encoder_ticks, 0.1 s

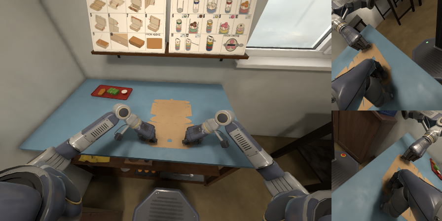R joints 55 45 -79 98 78 -86 -62, 392 -116 -4, 0 -1 -100, -14 99 -1, 9, tips 18 29 107, 18 63 106, 6 43 74, -10 40 66, -21 39 59. L joints 56 55 -87 99 84 -80 -60, 391 125 -4, 1 6 -100, 14 99 6, 10, tips 18 -28 108, 18 -63 106, 6 -43 74, -10 -40 66, -21 -39 60. Torso joints 514. Base. Head 4 48. Camera 111 6 574, 67 5 -74, 7 -100 0
2672,2565,1150,3161,2941,1065,1343,9,18,29,107,18,63,106,6,43,74,-10,40,66,-21,39,59,2685,2670,1058,3172,3002,1141,1371,10,18,-28,108,18,-63,106,6,-43,74,-10,-40,66,-21,-39,60,514,0,0,2048,2094,2593

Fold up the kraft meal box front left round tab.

2670,2563,1147,3160,2938,1068,1343,10,17,30,106,17,67,109,6,44,74,-10,40,66,-21,39,60,2661,2687,1051,3181,2980,1140,1410,10,17,-29,107,17,-65,108,6,-43,74,-10,-40,66,-21,-39,59,514,0,0,2048,2094,2593
